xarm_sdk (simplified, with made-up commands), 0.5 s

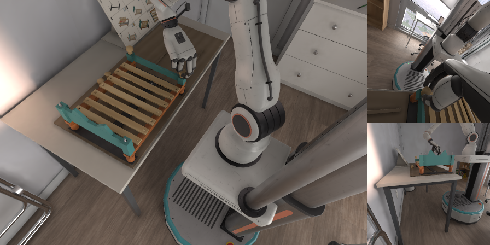R 431 -199 937, 0 0 -100, -94 35 0, 22, tips 20 43 176, 34 85 178, 8 87 178, -14 58 81, -31 59 73. Base. Camera 81 421 1617, 24 -48 -84, -83 -55 8
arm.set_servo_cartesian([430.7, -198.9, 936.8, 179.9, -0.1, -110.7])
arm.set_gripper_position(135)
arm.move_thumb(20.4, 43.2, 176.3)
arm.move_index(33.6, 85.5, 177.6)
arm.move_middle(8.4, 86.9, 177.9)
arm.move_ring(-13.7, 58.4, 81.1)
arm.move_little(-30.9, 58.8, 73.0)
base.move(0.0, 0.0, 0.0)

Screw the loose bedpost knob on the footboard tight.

arm.set_servo_cartesian([429.9, -199.1, 937.2, 180.1, 0.2, -117.0])
arm.set_gripper_position(120)
arm.move_thumb(19.2, 42.5, 176.4)
arm.move_index(33.6, 85.3, 177.6)
arm.move_middle(8.4, 87.0, 177.9)
arm.move_ring(-14.6, 60.8, 79.9)
arm.move_little(-30.4, 58.7, 72.9)
base.move(0.0, -0.1, 0.0)
